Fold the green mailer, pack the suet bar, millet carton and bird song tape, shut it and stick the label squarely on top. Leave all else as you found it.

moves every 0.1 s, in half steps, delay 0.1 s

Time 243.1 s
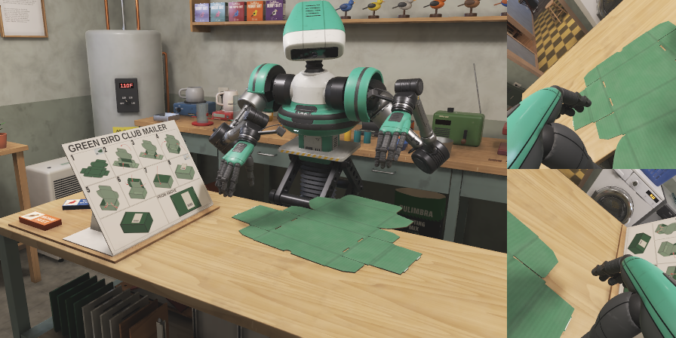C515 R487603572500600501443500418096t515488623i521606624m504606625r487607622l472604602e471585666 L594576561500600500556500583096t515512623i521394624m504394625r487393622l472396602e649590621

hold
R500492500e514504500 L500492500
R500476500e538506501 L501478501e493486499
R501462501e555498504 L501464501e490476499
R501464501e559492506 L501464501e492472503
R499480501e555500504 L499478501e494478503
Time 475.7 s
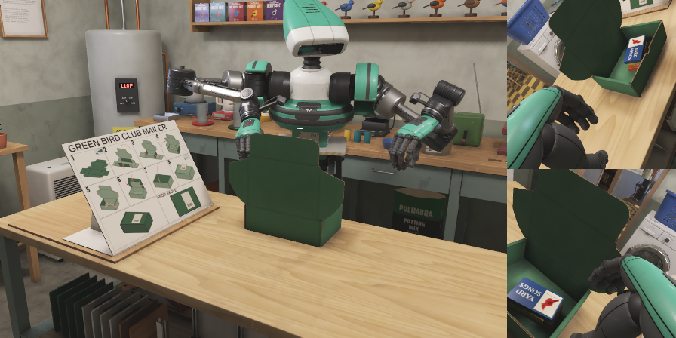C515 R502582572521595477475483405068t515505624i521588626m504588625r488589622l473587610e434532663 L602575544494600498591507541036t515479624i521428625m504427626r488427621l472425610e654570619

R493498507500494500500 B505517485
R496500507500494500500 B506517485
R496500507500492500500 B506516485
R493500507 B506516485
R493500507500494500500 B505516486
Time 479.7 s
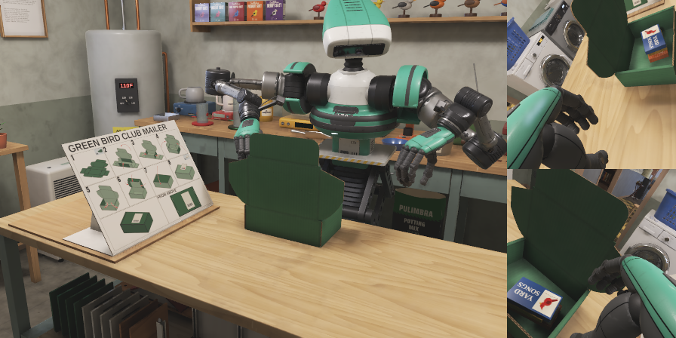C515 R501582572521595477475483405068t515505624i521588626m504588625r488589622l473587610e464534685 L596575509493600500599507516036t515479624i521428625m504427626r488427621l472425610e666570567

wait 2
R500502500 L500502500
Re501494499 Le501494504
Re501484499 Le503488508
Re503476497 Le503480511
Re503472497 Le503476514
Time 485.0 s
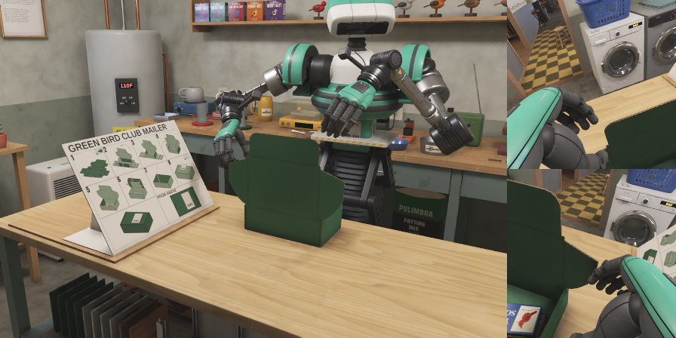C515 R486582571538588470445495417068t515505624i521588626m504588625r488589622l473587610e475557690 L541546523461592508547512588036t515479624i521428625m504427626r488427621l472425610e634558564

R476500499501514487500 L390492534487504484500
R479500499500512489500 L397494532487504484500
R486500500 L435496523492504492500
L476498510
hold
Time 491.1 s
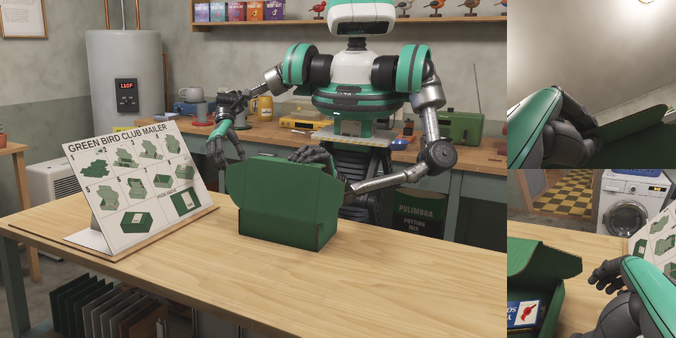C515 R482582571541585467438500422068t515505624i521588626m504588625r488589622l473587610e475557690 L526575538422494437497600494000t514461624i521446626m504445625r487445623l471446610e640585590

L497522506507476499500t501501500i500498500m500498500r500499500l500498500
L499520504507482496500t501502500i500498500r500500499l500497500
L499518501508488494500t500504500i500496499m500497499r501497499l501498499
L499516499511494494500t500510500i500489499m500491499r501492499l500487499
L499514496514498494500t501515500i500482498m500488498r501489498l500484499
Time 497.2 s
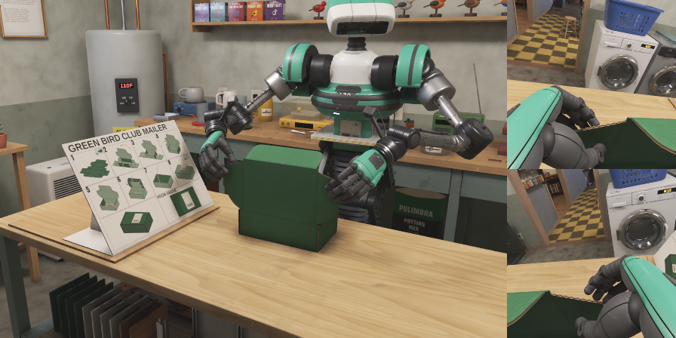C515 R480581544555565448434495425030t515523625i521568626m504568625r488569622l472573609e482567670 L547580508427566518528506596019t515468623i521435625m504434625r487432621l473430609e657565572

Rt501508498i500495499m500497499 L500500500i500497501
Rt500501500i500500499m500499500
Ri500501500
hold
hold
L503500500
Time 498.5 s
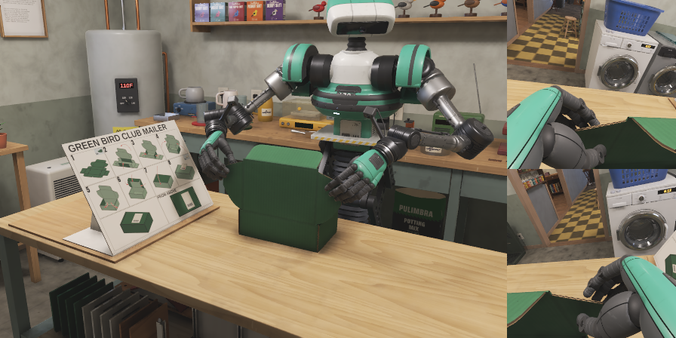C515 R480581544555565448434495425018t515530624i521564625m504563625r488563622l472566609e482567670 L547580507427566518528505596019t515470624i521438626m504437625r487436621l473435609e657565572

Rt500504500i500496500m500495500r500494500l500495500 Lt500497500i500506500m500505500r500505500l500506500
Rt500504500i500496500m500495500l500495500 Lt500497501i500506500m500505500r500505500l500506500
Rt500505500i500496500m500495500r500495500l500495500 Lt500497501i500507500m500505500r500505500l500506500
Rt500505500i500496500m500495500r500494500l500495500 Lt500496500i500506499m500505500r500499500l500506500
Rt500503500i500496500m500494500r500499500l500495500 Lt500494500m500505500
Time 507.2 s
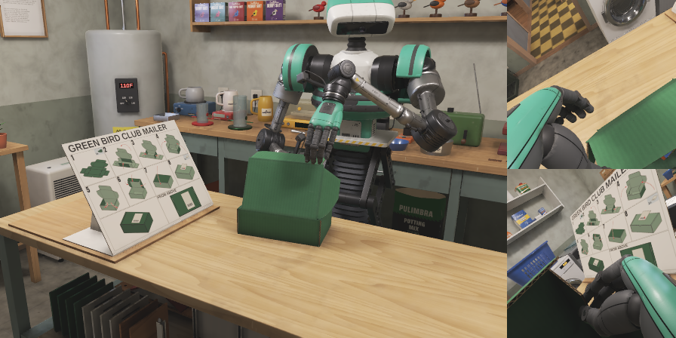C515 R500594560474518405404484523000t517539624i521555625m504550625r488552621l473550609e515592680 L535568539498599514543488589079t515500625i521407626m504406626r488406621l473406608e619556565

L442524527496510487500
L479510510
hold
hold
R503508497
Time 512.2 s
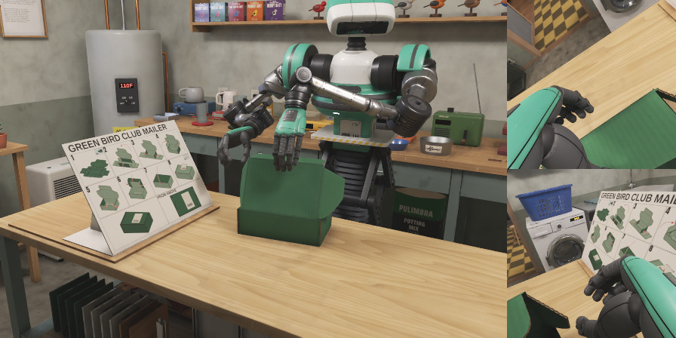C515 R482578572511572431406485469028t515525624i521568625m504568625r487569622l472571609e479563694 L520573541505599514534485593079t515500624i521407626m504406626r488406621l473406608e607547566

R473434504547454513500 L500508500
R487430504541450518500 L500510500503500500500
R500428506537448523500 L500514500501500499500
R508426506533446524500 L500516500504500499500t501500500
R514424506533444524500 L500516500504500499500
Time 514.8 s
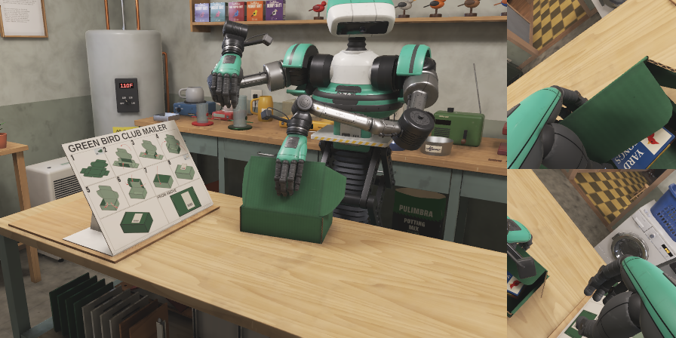C515 R483539578502600505481505402028t515525624i521568625m504568625r487569622l472571609e469537667 L522593546504599510535489593069t516491625i521408626m504408625r488409621l473412609e614558569

L507528518480500508500t499503500i500503500m500501500
L507530521479500507500t499505500i500501501r500501500
L507538521477500508500t500499499i500504500m500504500l500503500e521518504
L508544523476498513500t500506499i500497499m500498500r500496500l500497499
L510552524476498513500t500507499i500496499m500497500l500493497
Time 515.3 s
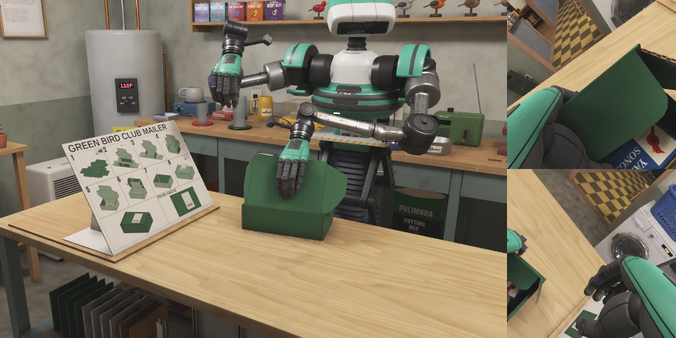C515 R483539578502600505481505402028t515525624i521568625m504568625r487569622l472571609e469537667 L523594548497599490536510593068t515494624i521412626m504411625r488411621l472413610e618560569

L499500499500500500500t500507500i500495500
L497502497504500499500
L494508494
L501508501493498507500
L501506501t501497501
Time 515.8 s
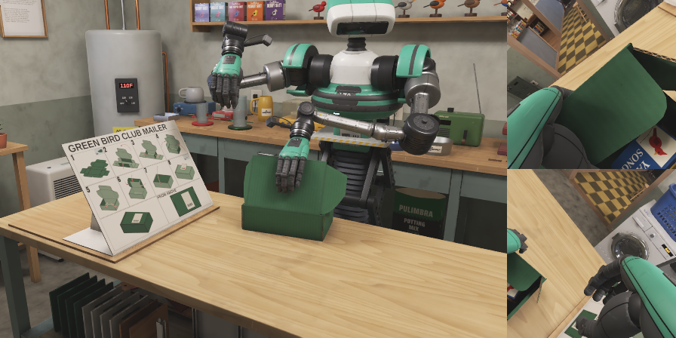C515 R482539578502600505481505402028t515525624i521568625m504568625r487569622l472571609e469537667 L523593548497599488536513592083t515504624i521406625m504407625r488407621l473409608e617560569

Lt501496501
L500504500t501495501
L500502500
L500500500t501495500
Lt501499500i500497500m500496500r500496500l500493497
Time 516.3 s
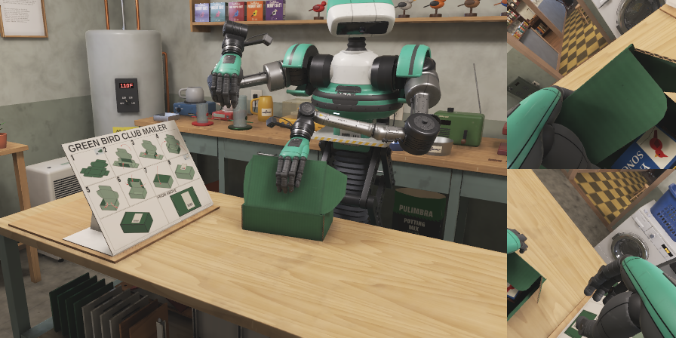C515 R483539577502600505481505402028t515525624i521568625m504568625r487569622l472571609e469537667 L522593548497599487536513592080t515502624i521406625m504407625r488407621l473409608e617560569

L501494501t501506500i500494500m500490500r500490500l500490496
L501486501t501508500i500491500m500490500r500490500l499491496
L501482501t501506499l499494497
L500480500t501502499
L501480501
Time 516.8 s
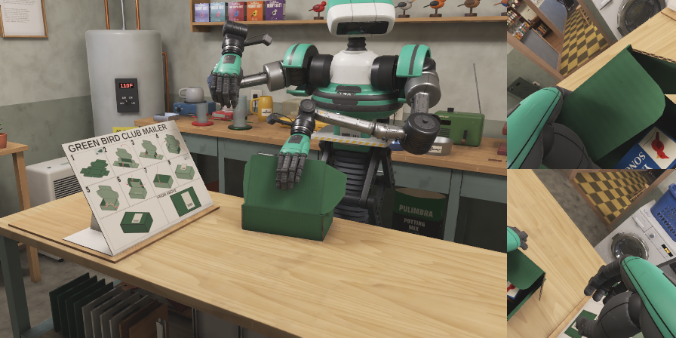C515 R483539578502600505481505402028t515525624i521568625m504568625r487569622l472571609e469537667 L523590548496599487536514592096t516511623i521397625m504397625r488396621l472398604e617560568

L501480501l500499499
L500478503t500499500
L500474503t499498500l500498499
L501466504t499496501
L504458507t499495501l499496498e497480492
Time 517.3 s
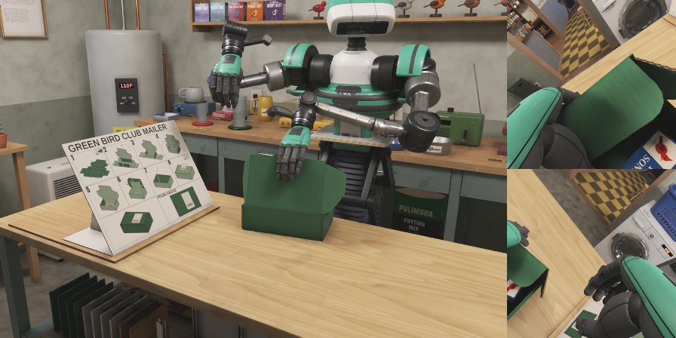C515 R483539577502600505481505402028t515525624i521568625m504568625r487569622l472571609e469537667 L523583549496599487535514592096t515510623i521397625m504396625r488396621l472398603e616558567

L508450508t500497501l500499499
L510442507t500501501
L513440507t500503500l500501500
L517434506
L523430503
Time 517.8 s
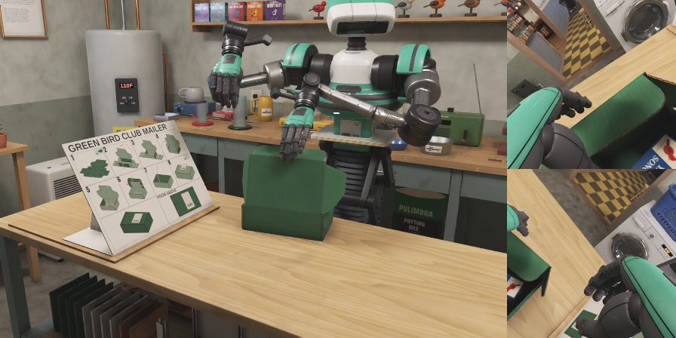C515 R483539578502600505481505402028t515525624i521568625m504568625r487569622l472571609e469537667 L526568551496599487535514593096t515509624i521397625m504396625r488396621l472397603e616552565

L524428501
L518452501
hold
hold
hold
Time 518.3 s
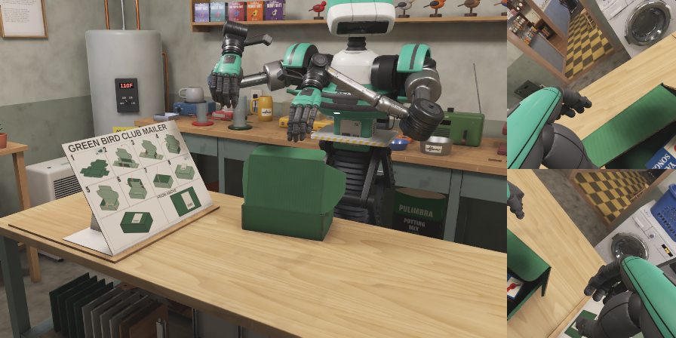C515 R483539578502600505481505402028t515525624i521568625m504568625r487569622l472571609e469537667 L529558552496599487535514592096t515510624i521397625m504396625r488396621l472398603e616549563

R500500500 B499497503
B497489510
B494478520
B492468529
L493498507499500499500 B490461534
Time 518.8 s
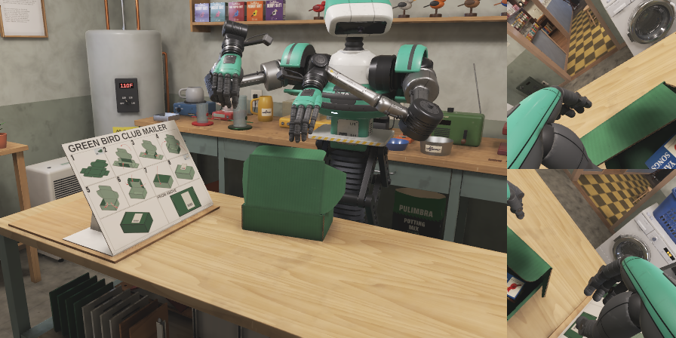C515 R482539577501600505486505401028t515525624i521568625m504568625r487569622l472571609e463537666 L530559553496599487531514594096t515510624i521397625m504396625r488396621l472398603e615549570

B489459536
B489461535
B491468530
L504500496 B494477521
B498489510
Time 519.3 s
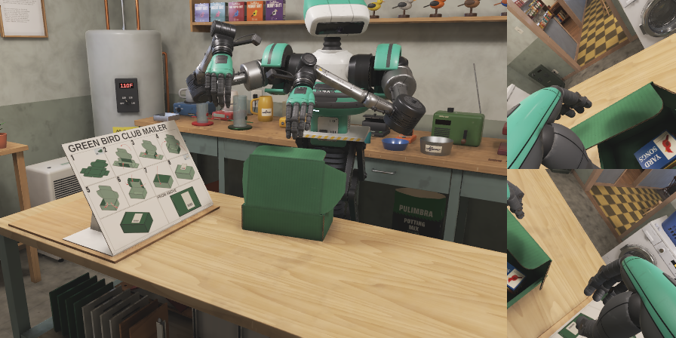C515 R477539580501600505497505400028t515525624i521568625m504568625r487569622l472571609e450537665 L527558561499599486520514597096t515510624i521397625m504396625r488396621l472398603e611549587

hold
hold
hold
hold
hold
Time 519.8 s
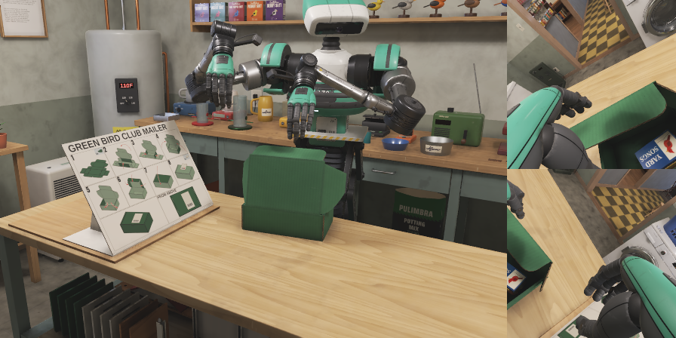C515 R478539578501600505497505400028t515525624i521568625m504568625r487569622l472571609e449537664 L528559560498599486519514597096t515510624i521397625m504396625r488396621l472398603e611549587

hold
hold
hold
hold
hold
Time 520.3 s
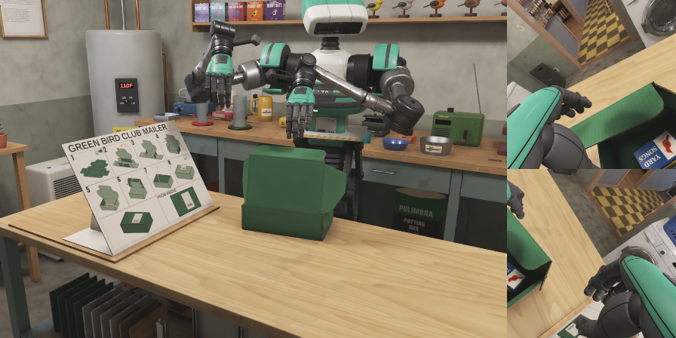C515 R477539579501600505497505400028t515525624i521568625m504568625r487569622l472571609e449537665 L528559561498599486519514597096t515510624i521397625m504396625r488396621l472398603e611549587

R503522503493522487500t500496500i500504500m500504500r500504500l500504500 L534502483504500513500t500493501i500506500m500505500r500505500l501520506
R507544504487546476500 L571506463508502525500t500487501i500511500m500511500r500511500l501526506
R511556506483556472500 L592508453510502533500t500486500i500512500m500513500r500513500l500522504
R514552506483558472500 L592506453511500534500t500489500i500512500m500512500r500512500l500509501
R513554507482556470500 L588510455510498535500t500489500i500513500m500512500r500512500l500503500e619520540
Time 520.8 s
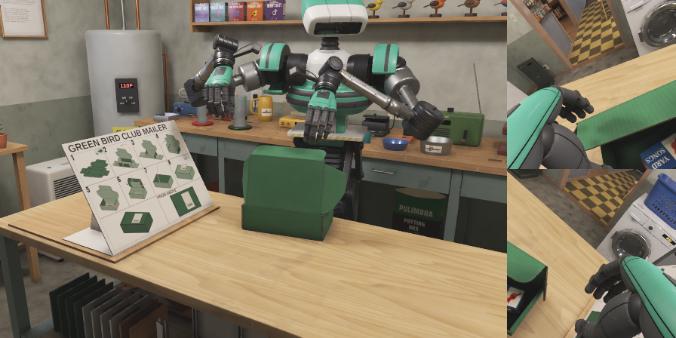C515 R480549579519598491462498407036t515521624i521572625m504572625r487573622l472575609e448543674 L543560552478597493518512598069t515495624i521411625m504410625r488410621l472424609e633556591

R510556507479556470500 L581514456508498534500t500487500i500512500m500512500r500512500l500501500
R511560506475552472500 L574520463504492535500t500488500i500512500m500512500r500512500
R513560504470550473500 L565528469500486537500t500499500i500501500m499500500r500506500l500497500
R514560503465548476500 L557538477497480540500t500495499i500504500m500501500r500506500l500501500
R517562503462548479500 L550544482494474542500t500498500m500504500r500503500l500501500
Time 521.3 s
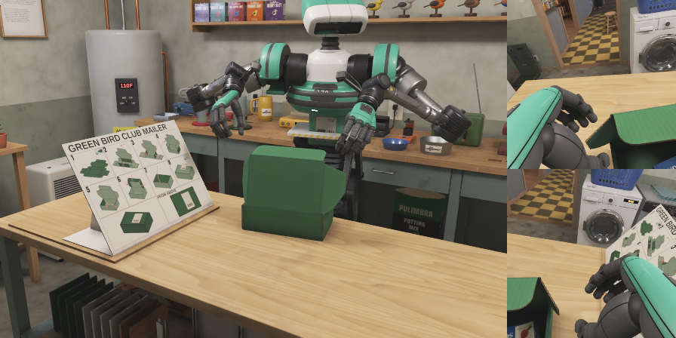C515 R483564579529585456424493436036t515521624i521572625m504572625r487573622l472575609e448551688 L560566543448585491505514599046t515483624i521424625m504421625r488425621l472423609e659560606

R518564501456546482500 L544550487491468542500t500496500m500505500
R518566499452544483500e540570525 L537554492490466544500m500504500
R518566499452544483500e552582518 L534558492490464544500t500495500i500503500m500501500
R517560497455542486500e564584510 L530556493490466541500t500499500i500501500m500501500
R511538497470528490500 L520536494493478527500t500501500m500501500
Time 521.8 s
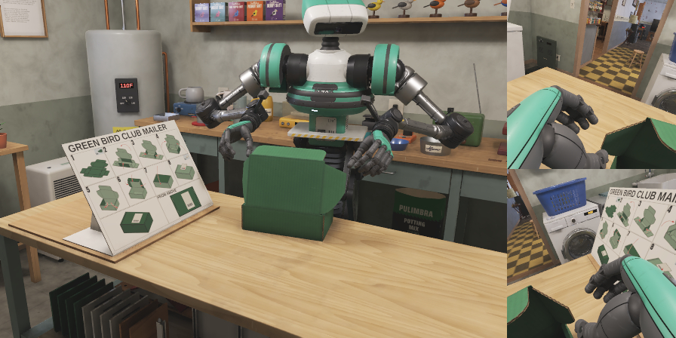C515 R488581577515556418404488474036t515521624i521572625m504572625r487573622l472575609e460570694 L569578540426558465470518594035t515477624i521429625m504427625r488427621l472425609e666572627

L507514499i500499500
Lt500501500
R497500500
hold
hold
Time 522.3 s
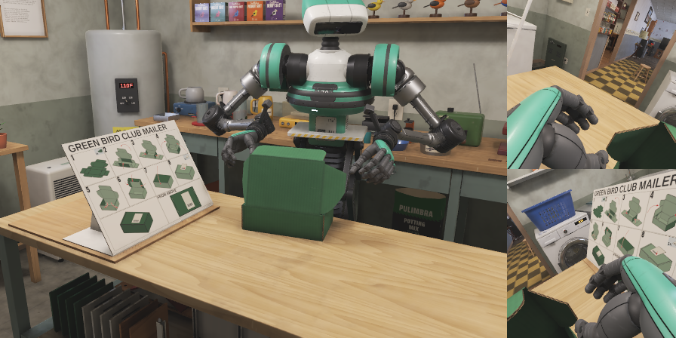C515 R488582577512551415403488479036t515521624i521572625m504572625r487573622l472575609e462573694 L570580539425554462466518592037t515479624i521428625m504427625r488427621l472425609e665575631

hold
R499498501 L500498503
R499498501
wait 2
R504500482t500505500i500495500m500495500r500495500l500496500 L482502493t500495500i500505500m500505500r500505500l500505500
R510502462499500501500 L460506486
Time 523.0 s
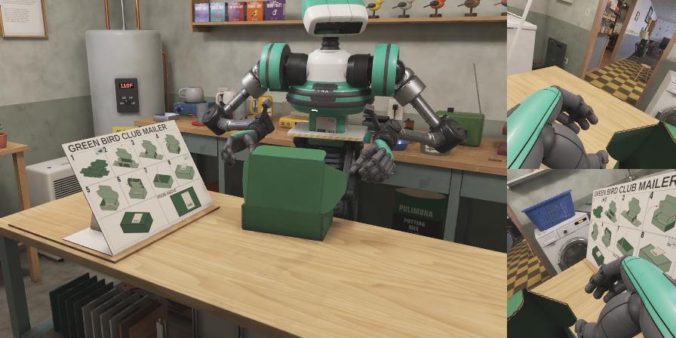C515 R488582577512551415403488479036t515521624i521572625m504572625r487573622l472575609e463573693 L570580540425554462466518592036t515479624i521428625m504428625r488427621l472425609e664576630

R511504452t500503500i500499500m499500500l500496500 L449508483t500499500i500501500m500499500r500504500e455522472
R510504453t501507499i500498500m500499500 L449508483500502500500t500495499i500503499m500501500e456518473
R511504455t500501500i500499500 L451506484t500499500i500501500e455518477
R510502459t500504499i500497500 L455504489t500496500i500502500m500502500
R507500473t500498500i500499500m500499500 L472502494t500492498i500505499m500502499
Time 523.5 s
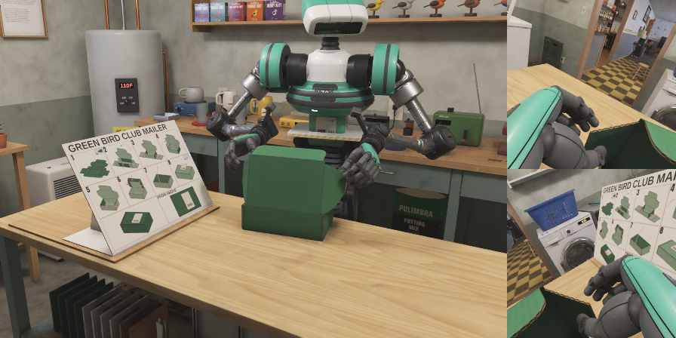C515 R491583565512551415403487479024t515528624i521567625m504568625r487568622l472570609e469578682 L557582535425554463467518593026t515473624i521433625m504432625r488432621l472430609e652581624

Ri500501500 L489500497t500501500i500499500m500501500
Ri500501500 Li500498500
Li500497501
hold
hold
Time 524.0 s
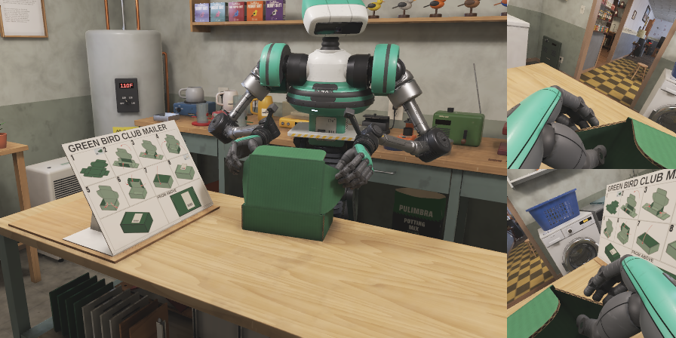C515 R492583563512551414403487479026t515527624i521567625m504567625r487568622l472570609e469578681 L555582535425554463467518593026t515474624i521432626m504433625r488432621l472430609e650581624

Rt500504500i500495500m500495500r500495500l500495500 Lt500496500i500505500m500505500r500505500l500505500
Li500506500
Ri500495500m500495500r500495500l500494500 Lt500496500i500506500m500505500r500505500l500505500
Rt500503500i500495500m500495500r500495500l500494500 Lt500496500i500506500m500505500r500505500l501505500
Rt500503500i500495500m500495500r500495500l500494500 Li500506500m500505500r500505500l501505500
Rt500503500i500495500m500495500r500495500l501494500 Lt500497500i500506500m500505500r500505500l500505500
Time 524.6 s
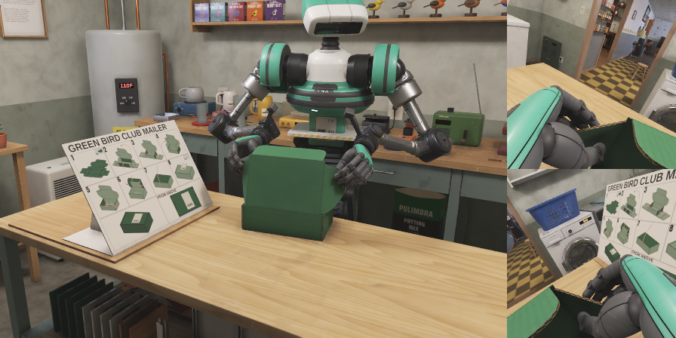C515 R492583563512551415403487479014t515531624i521560625m504560625r487561622l472562610e469578681 L555582535425554463467518593013t515468624i521441626m504440625r488439622l472437609e650581624

Rt500503500i500495500m500495500r500495500l501494500 Lt500496500i500506500m500505500r500505500l500504500
Rt500503500i500495500m500495500r500495500l500494500 Li500506499m500505500r500505500l500505500
Rt500504500i500494500m500495500r500495500 Lt500496500i500505499m500505500r500505500l500505500
Rm500495500r500495500 Lt500496500i500502499m500504499r500505500l500505500
Rt499504500r500497500 Lt500499500m500501500r500504500l500504500
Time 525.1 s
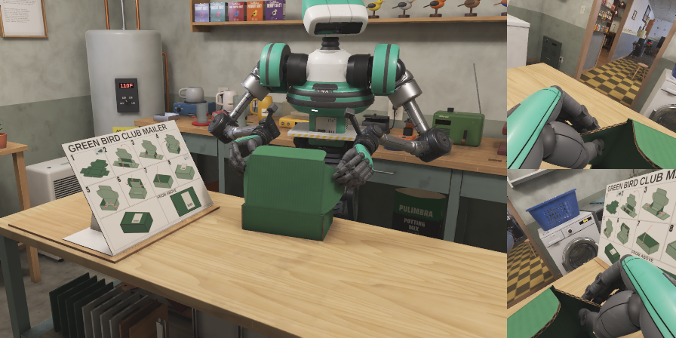C515 R491583563512551415403487479002t516536624i521553626m504553626r487553622l472553610e469578681 L555582535425554463467518593001t515464624i521448626m504447626r488446622l472445609e650581624

Rt500502499i500497498m500499499r500496500l500497500 Lt500495498i500503499m500501499l500506500
Rt500508498i499494498m500499499r500496500l500496500 Lt501489496i500506498m500502499r500502499
Rt501513495i499492497m500497498 Lt501486495i499508497m500503498r500503499
Rt501514495i499492497r501497499
Rt501515495i500491497m500496498r501496498 Lt501486495m500504498
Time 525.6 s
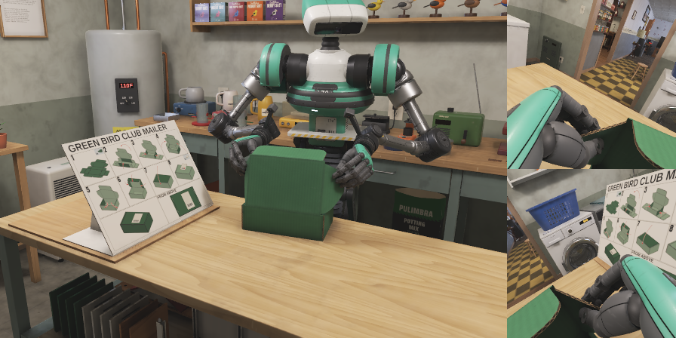C515 R492583563512551415403487479000t515537624i521551626m504551625r487549623l472549610e469578681 L555582535425554463467518593000t515462624i521449625m504448625r487448622l472451609e650581624

Lr501503499
Lm501503499r501504498
Rr501497499
L499500504501492501500
L496502513503476506500
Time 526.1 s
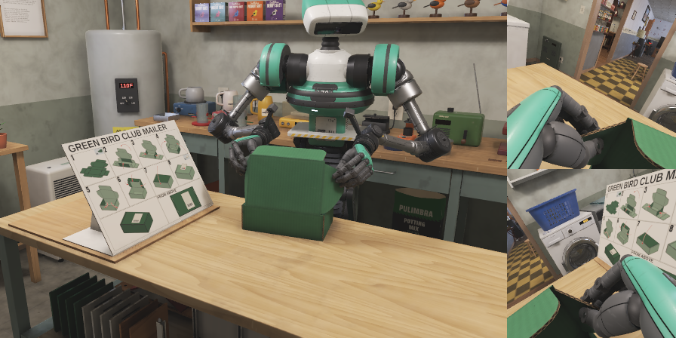C515 R491583563512551414403487479000t516537624i522550626m504550625r488549622l472549610e469578681 L555582535425554461465518592000t515462624i520449625m505448625r487449622l472451609e649582624

L491502520504462507500
R500498500501502499500 L487500521506458508500e424540534
R504498499503508497500 L482500521506458508500e418532525
R514498497501514496500 L476500521506458508500e411526524
R527500496500522494500 L469500523506460508500e411518510
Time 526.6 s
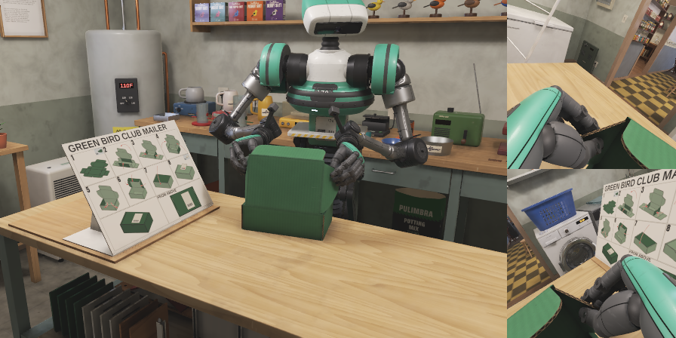C515 R492583563508551415402489484000t516537624i522551626m504550625r488548622l472549610e472580679 L552583539440552439435511575000t515462624i520448625m505448625r487449622l472451609e630591633

R537500492501530493500m501498500 L459498521507464507500e421504491
R535500490501528493500 L463498514504474504500t501488496i500510497r500501500e442496482
L476498507
R511500497
hold
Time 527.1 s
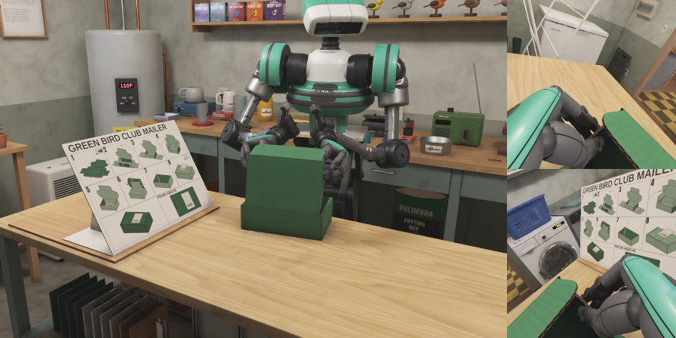C515 R497583561494552415400493502000t518538624i522554627m505550626r488546621l472549610e482584671 L547583542451552430421507561000t517461624i521445627m505448625r487451621l472451609e619592631

L492498503t498490496i499512495m500502499r500501500
hold
R506506506492498503500t497514495i498487495m500499499 L493504510493502504500e514500500
R507516518479498507500 L496514524480502508500e534502509
R510526527469496511500 L500524534469502511500e544506521
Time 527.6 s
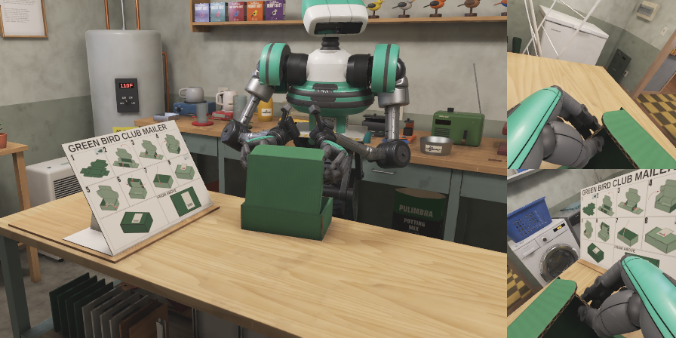C515 R497584563493546411400491503000t518538624i522554627m505550625r488546621l472549610e482585674 L547584543450546427420509560000t517461624i522444627m505448625r487452621l472451609e622592631

R513530530465496513500 L500530537465502513500e540506528
R513534527467498510500 L499532533467502513500
R513536524472498508500 L499534530473504510500
R511536523482496507500 L499538527482504507500
R511538520490496504500 L499538524
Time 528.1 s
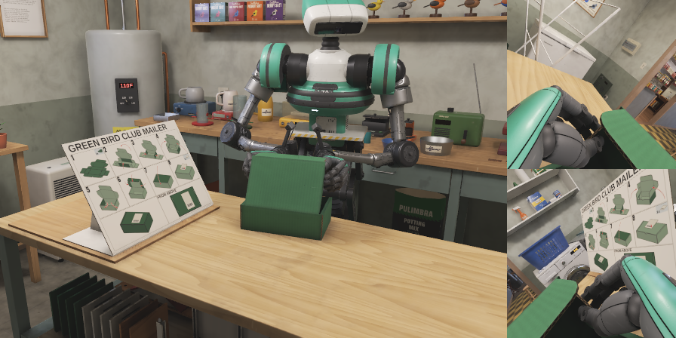C515 R499591570491521403402483505000t517538624i523554627m505551625r488546621l472549610e481586683 L549591551447521418419517556000t517460623i522444627m504448625r487452621l472451609e630593638

R510530513 L497532517497504500500t497491497i498514495r500501500
R507518504 L494520508
hold
hold
hold
R503502497 L496506499t498495499i500507498m500501500
